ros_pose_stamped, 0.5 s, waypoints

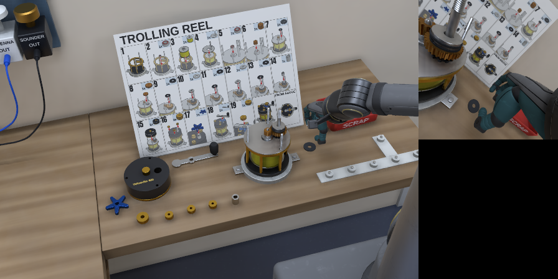R 515 -30 866, 0 9 -100, 100 0 0, 25, tips 13 13 90, 13 65 91, 5 37 62. Base. Camera -220 350 1658, 70 -13 -70, -23 -97 -6
pose: {position: {x: 0.5145, y: -0.0302, z: 0.8662}, orientation: {x: -0.707, y: -0.705, z: -0.030, w: 0.033}}
gripper: {position: 0.0249}
thumb: {thumb_x: 0.0128, thumb_y: 0.0134, thumb_z: 0.0902}
index: {index_x: 0.0135, index_y: 0.0653, index_z: 0.0913}
middle: {middle_x: 0.0052, middle_y: 0.0365, middle_z: 0.0619}
base: {forward: 0.0000, left: 0.0000, turn_left: 0.000}

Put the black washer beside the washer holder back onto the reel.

pose: {position: {x: 0.5148, y: -0.0287, z: 0.8181}, orientation: {x: -0.708, y: -0.705, z: -0.030, w: 0.032}}
gripper: {position: 0.0252}
thumb: {thumb_x: 0.0127, thumb_y: 0.0135, thumb_z: 0.0902}
middle: {middle_x: 0.0052, middle_y: 0.0365, middle_z: 0.0620}
base: {forward: 0.0000, left: -0.0001, turn_left: 0.000}
